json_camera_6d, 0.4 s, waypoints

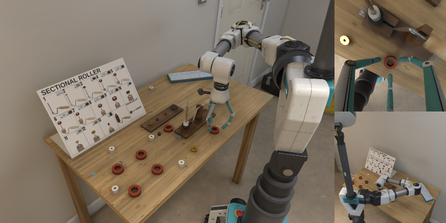R 219 64 1157, -1 81 59, 68 -43 60, 61, tips 0 -37 199, 32 19 199, -32 18 199. Base. Camera 1555, 1 -80 -59
{"arm": {"position": [0.219, 0.064, 1.157], "rotation": [-0.735, -0.407, 0.541, 0.677, -0.431, 0.596], "gripper": 0.061, "thumb": [0.000, -0.037, 0.199], "index": [0.032, 0.019, 0.199], "middle": [-0.032, 0.018, 0.199]}, "base": [0.000, 0.000, 0.000]}

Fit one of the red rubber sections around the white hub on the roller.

{"arm": {"position": [0.219, 0.083, 1.172], "rotation": [-0.736, -0.408, 0.541, 0.677, -0.431, 0.596], "gripper": 0.062, "thumb": [0.000, -0.037, 0.199], "index": [0.032, 0.019, 0.199], "middle": [-0.032, 0.018, 0.199]}, "base": [0.000, 0.000, 0.000]}
